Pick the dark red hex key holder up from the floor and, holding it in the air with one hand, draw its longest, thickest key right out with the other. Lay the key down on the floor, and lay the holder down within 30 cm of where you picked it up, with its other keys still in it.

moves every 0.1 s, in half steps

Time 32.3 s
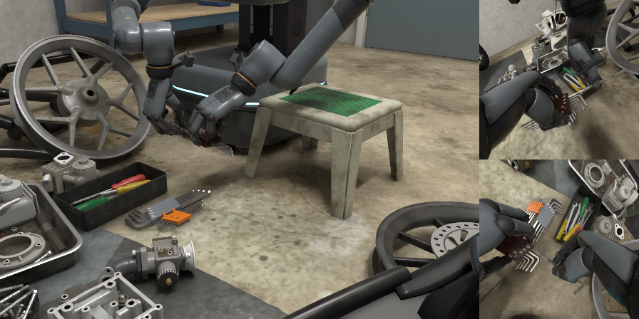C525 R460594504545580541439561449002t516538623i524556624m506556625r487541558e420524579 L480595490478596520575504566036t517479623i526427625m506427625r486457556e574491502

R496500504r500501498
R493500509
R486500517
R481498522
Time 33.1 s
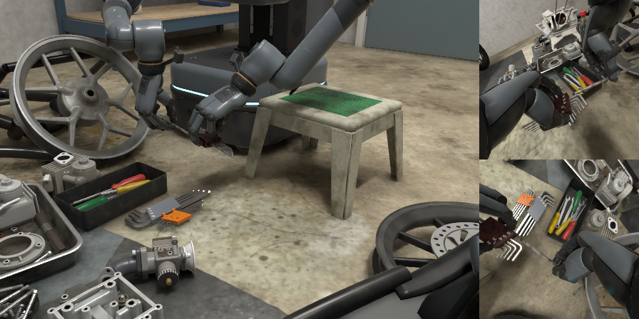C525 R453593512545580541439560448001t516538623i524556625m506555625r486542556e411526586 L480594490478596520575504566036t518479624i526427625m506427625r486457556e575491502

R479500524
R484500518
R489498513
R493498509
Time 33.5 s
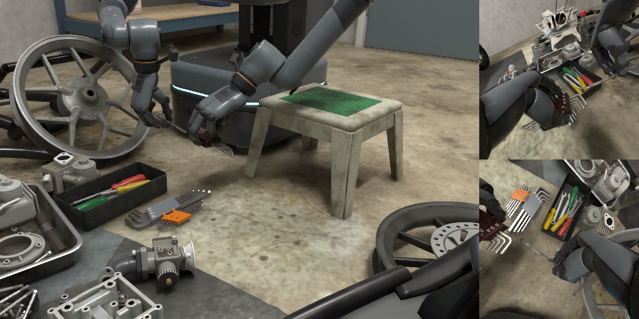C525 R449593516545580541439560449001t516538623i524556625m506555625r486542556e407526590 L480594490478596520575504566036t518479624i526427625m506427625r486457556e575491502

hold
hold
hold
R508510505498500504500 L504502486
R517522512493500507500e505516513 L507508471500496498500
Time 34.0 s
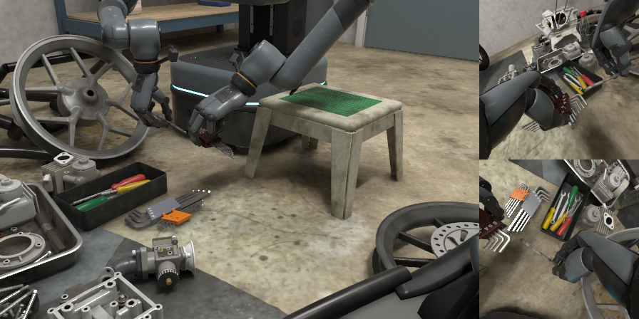C525 R450594517544580540439559448001t516538623i524556625m506555625r486542556e407526591 L480595489478596520575504566036t518479624i526427625m506427625r486457556e575492502

R532540524487502511500 L516516447500492498500t502474493i499518495
R545554533484502516500 L520518426498490498500
R548564536482502518500 L526524414498488498500
R549568534482502518500 L524524410498486498500
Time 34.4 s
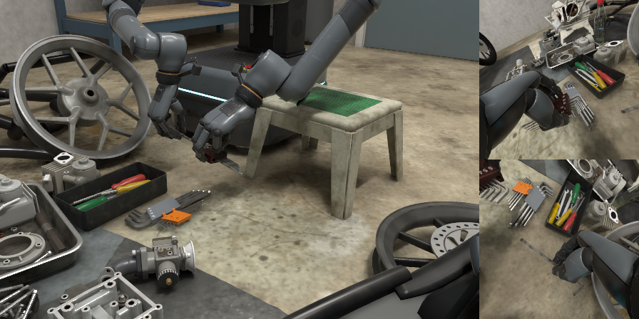C525 R458606523535589530432546443001t516538623i524556625m506555625r486542556e409532595 L484599474478596518570503571036t516479624i526427625m506427625r486457556e575496503

R539566529486502515500 L524524410498486496500
R526564519491502509500e521512494 L522522410498486496500t504473492
R513558510495500506500e517504490 L524524408496486498500
R504548504e513500487 L526526410496486498500
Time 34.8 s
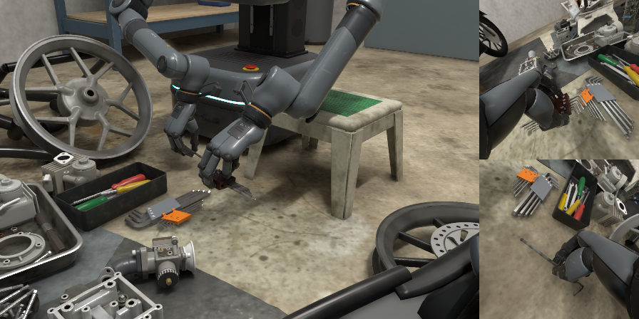C525 R464619527528593524428537441001t516538623i524556625m506555625r486542556e414535594 L488604456479597515563502578035t516479623i526427625m506427625r486457556e572504503

R502538502e510496485 L523532420498488498500
R498530500e509498491 L518538432498490498500
R500524500 L514546449498492498500
R500520500498500500500 L510544465498494498500
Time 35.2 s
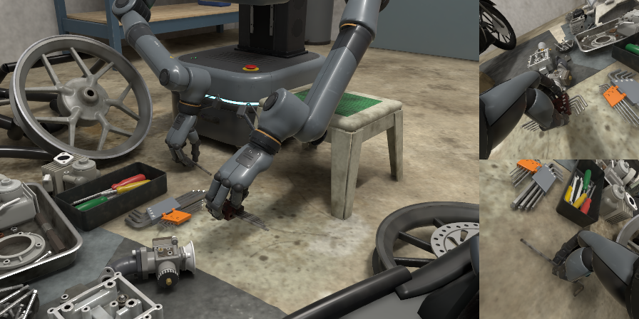C525 R464628527528593523428536441001t516538623i524556625m506555625r486542556e416535592 L493613438479597513556501583035t516479623i526427625m506427625r486457556e565515504

R500514500 L506536483
R500508500 L501526494498498500500
hold
L500504500
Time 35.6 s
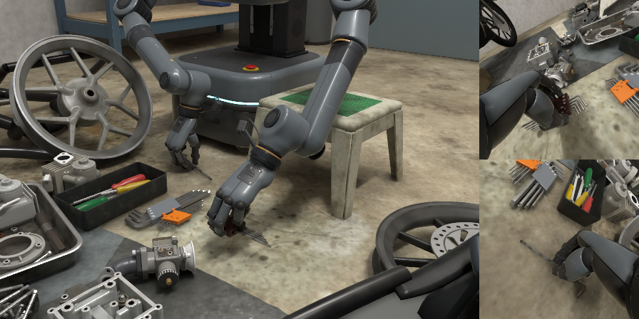C525 R464629527528593523428536440001t516537623i524555624m506555625r486542556e417536592 L494619436479597512555501584035t516479623i526427625m506427625r486457556e561522506

hold
hold
Rt501508498i500496499m500497498 L500504500
Rt500503500i500499500m500499500 L500508500t505472492i499518495
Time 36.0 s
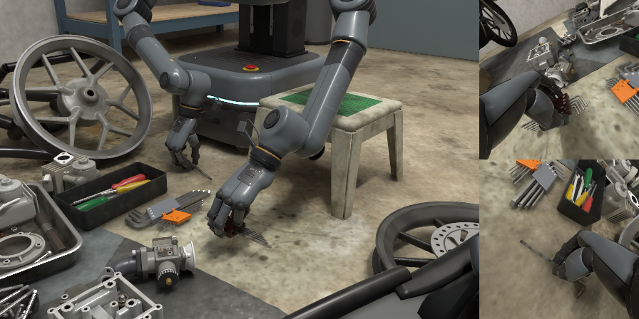C525 R464629527528593523428536440001t516537623i524555624m506555624r486542556e417536592 L494620436479597512555501584035t516479623i526427625m506427625r486457556e561522506

Rt500499500i500501500m500501500 L500514500
R502502502i500502500m500502500 L500518500
R502500502t500499499i500503500m500502500 L498522500
R502498502t500498499i500504500m500503500 L500520498
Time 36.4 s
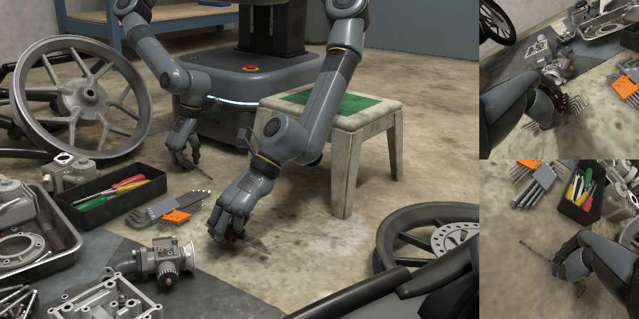C525 R464629527528593523428536440005t516535624i524556624m506556624r486542556e417536592 L494624436479597512555501584035t517479624i526427625m506427625r486457556e559526507

R500488500t500495500i501507500m500507500r500499502 L500520500
R500472500t500494500i501508500m500507500r500499505 L500518500
R500448500t501496500i500505500r500498507 L500516502
R498430500r500499506 L500514500
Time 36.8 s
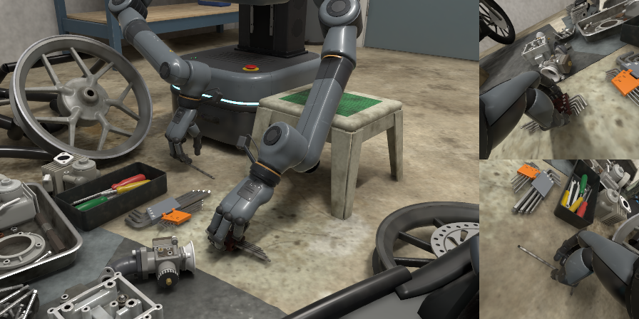C525 R464621527528593522428535440018t517530623i525564624m506564625r487540562e413533592 L494628436479597512555501584035t517479624i526427625m506427625r486457556e556530509

R498418500r500499505 L502510498
R498416502r500500503e470474499 L500508500
R498424502i500500501r500500502e476478499 L500504500
R498436502
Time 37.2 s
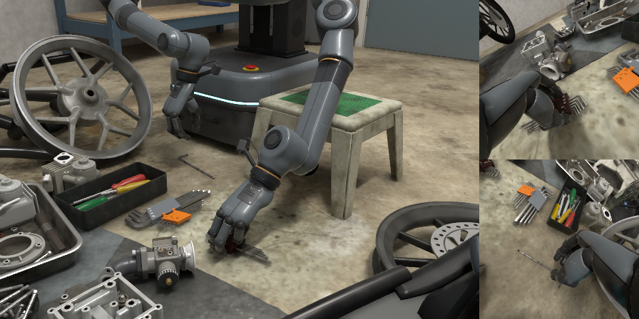C525 R464605527527594522428535440018t517530623i525565624m506564625r487540566e407527592 L494630436479597512555501584035t517479624i526427625m506427625r486457556e554532510

R500454502r500500501
R500472500
R500488500 L500502500
R500496500
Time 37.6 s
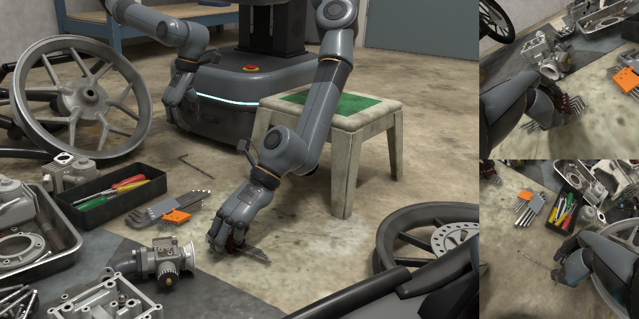C525 R464598528528593522428536440018t517529623i525564625m506564625r487540567e404525591 L494630436480597512555501584035t517479624i526427625m506427625r486457556e554532510

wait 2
Lt502478495i499514497m500507498
Lt501493499i500505499m500502499
Lt500501500i500499500m500499500
Lt500501500i500499500
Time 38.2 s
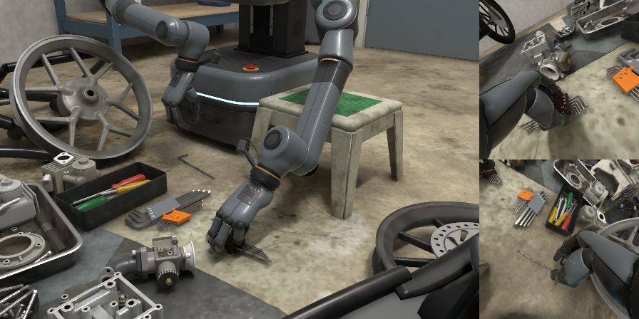C525 R464598528528593523428536440018t517529623i525564625m506564625r487540567e404524591 L494630436480597512555501584037t517480624i526427625m506427624r486457556e554532510

Lt500501500i500498500m500498500
Lt500502500i500498500m500497500
Lt500506500i501494500m500493501r500501502
Lt500511500i501491500m500487501r500501505
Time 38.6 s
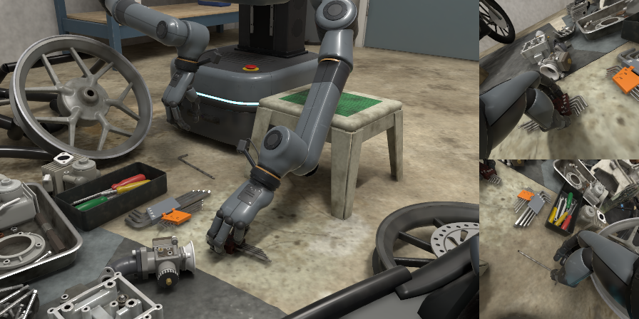C525 R464598528528593523428536440018t517529623i525564625m506564625r487540567e404525591 L494630436479597512555501584046t517485624i526421625m506423624r487458557e554532510

Lt500508500i501493500m500486500r500503506
L500500500t500504500m500488500r500502506
Lm500492500r500501505
Lm500496500r500500504
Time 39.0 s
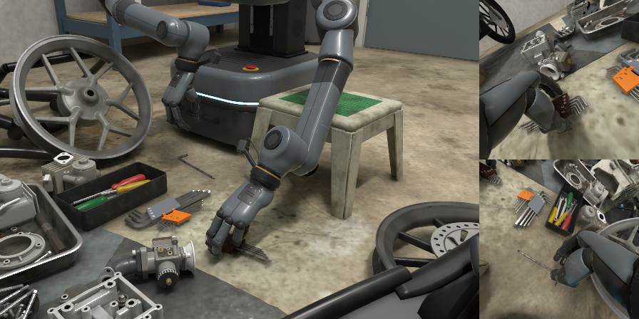C525 R464598528528593523428536440018t517529623i525564625m506564625r487540567e404525591 L494630436479597512555501584061t517491624i527416625m506410624r487460564e554532510

Lm500499500
hold
L498498500m500502500
Lm500503500
L500496500m500505500r500500501
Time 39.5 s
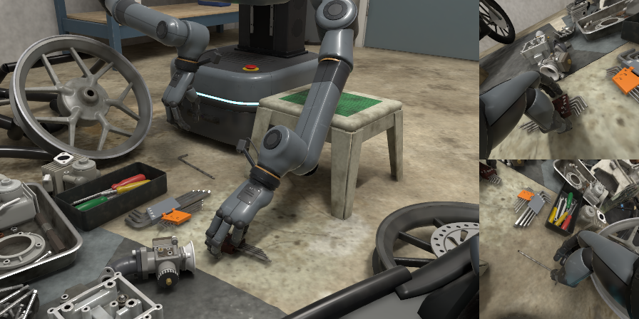C525 R464598528528593523428536440018t517529623i525564625m506564625r487540567e404525591 L494630436479597512555501584061t517491624i527416625m506411624r487460566e554532510

L502486500m500505500
L500470500
L500446502
L497426506
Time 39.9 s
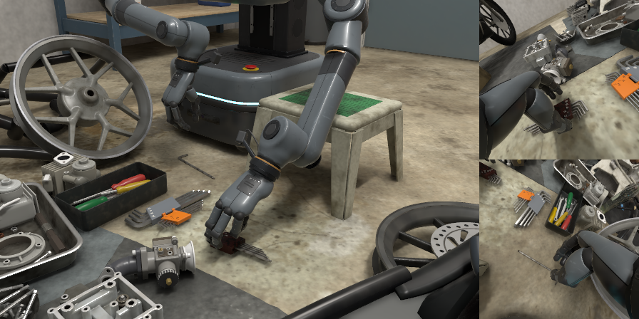C525 R464598528528593523428536440018t517529623i525564625m506564625r487540567e404525591 L494623436479597511555502584059t517491624i527416625m506416624r487460567e560525507

L497416510
L496414514
L496422516
L496432514
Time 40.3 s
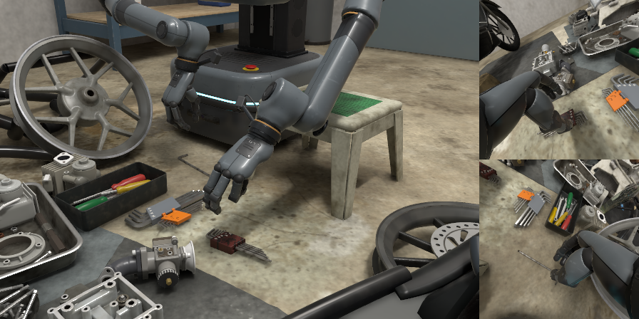C525 R464598528528593523428536440018t517529623i525564625m506564625r487540567e404525591 L493605439479597511554502584058t517491624i527416625m506416624r487460567e568506501

L497452510
L499470506
L500488504
hold
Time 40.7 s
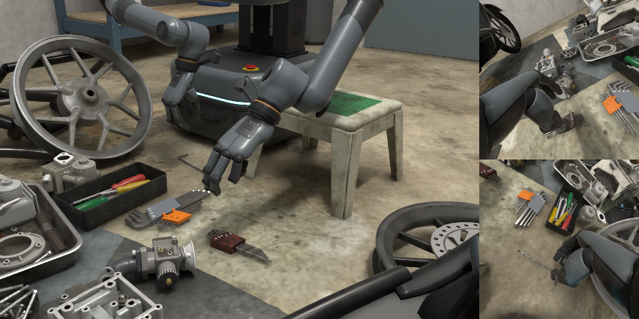C525 R464598528528593523428536440018t517529623i525564625m506564625r487540567e405525591 L493598440479597511554502584058t517491624i527416625m506416624r487460567e569498500

hold
hold
hold
hold
